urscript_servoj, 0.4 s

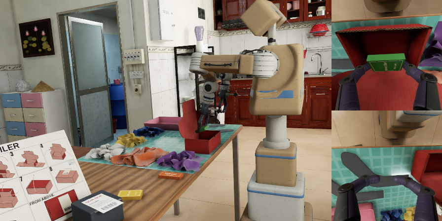R joints 103 50 -106 122 -71 0 75, 352 -274 951, 10 13 -99, 5 99 14, 27, tips 0 -22 130, 0 22 130. L joints 97 -8 -107 90 -72 -10 97, 391 5 920, 27 -5 -96, 2 100 -5, 69, tips 0 43 146, 0 -43 146. Torso joints 539. Base. Camera -151 1516 1287, 44 -88 -16, -90 -44 -7
servoj([1.7946, 0.8803, -1.8562, 2.1342, -1.2401, -0.0038, 1.3006]) # right
rq_move(201) # right
set_thumb([0.000, -0.022, 0.130]) # right
set_index([0.000, 0.022, 0.130]) # right
servoj([1.6916, -0.1405, -1.8657, 1.5693, -1.2486, -0.1789, 1.6945]) # left
rq_move(116) # left
set_thumb([0.000, 0.043, 0.146]) # left
set_index([0.000, -0.043, 0.146]) # left
set_torso([0.539])
set_base([0.000, 0.000, 0.0000])

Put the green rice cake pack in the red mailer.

servoj([1.7920, 0.8796, -1.8573, 2.1327, -1.2384, -0.0063, 1.2991]) # right
rq_move(200) # right
set_thumb([0.000, -0.022, 0.129]) # right
servoj([1.6059, -0.1490, -1.9362, 1.5156, -1.1787, -0.2432, 1.6501]) # left
rq_move(145) # left
set_thumb([0.000, 0.023, 0.143]) # left
set_index([0.000, -0.014, 0.141]) # left
set_base([0.000, 0.000, 0.0001])
